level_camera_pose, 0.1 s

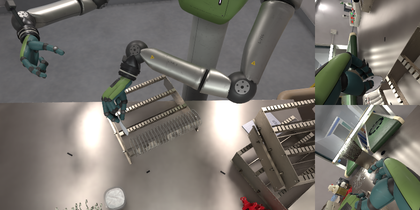R -323 549 531, 91 7 -42, -42 15 -89, 52, tips 15 1 124, 15 92 125, 6 44 74, -10 40 66, -21 39 59. L -126 699 431, 19 78 -60, 92 7 39, 1, tips 15 -38 124, 23 -54 125, 6 -55 125, -10 -43 56, -22 -42 51. Camera 840, 0 82 57, 100 0 0
R419637383591507458458515411052t500500500i500500500m500500500r500500500l500500500 L469675358519578440592507539001t500500500i500500500m500500500r500500500l500500500

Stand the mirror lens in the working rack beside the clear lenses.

Rm500500499 L469675358519577439593507537000t502481493i498509497m500510495l501501500
